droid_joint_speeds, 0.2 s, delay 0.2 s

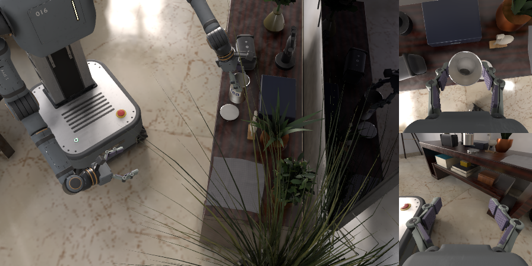R joints 10 1 55 77 -82 67, 444 -10 420, 4 96 -28, 100 -4 0, 100. L joints -11 65 106 40 -69 59, 477 498 561, 37 28 -88, 63 -78 1, 67. Torso joints 410. Camera 1077 -235 1810, -36 32 -88, 61 79 4

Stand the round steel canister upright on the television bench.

[0.00, 0.00, 0.00, 0.00, 0.00, 0.00, 0.05, -0.01, -0.01, -0.02, 0.00, 0.02, -0.01, 0.48, 0.000]
